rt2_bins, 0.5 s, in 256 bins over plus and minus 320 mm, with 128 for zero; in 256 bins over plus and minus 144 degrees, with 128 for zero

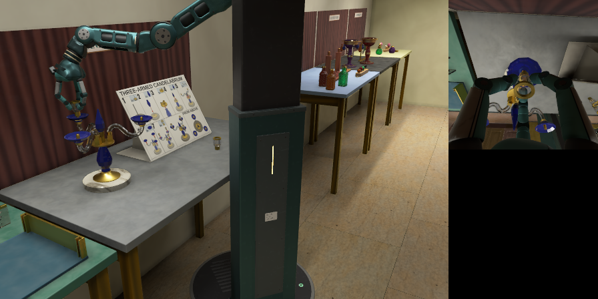R 186 603 262, -2 -1 -100, 21 -98 1, 24, tips 0 -19 151, 19 11 151, -17 10 151. Base. Camera -1264 518 587, 89 -29 -35, -31 -95 -2

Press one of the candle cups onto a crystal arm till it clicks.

0 128 128 123 128 128 128 240 128 128 128 128 128 128 128 128 128 128 128 128
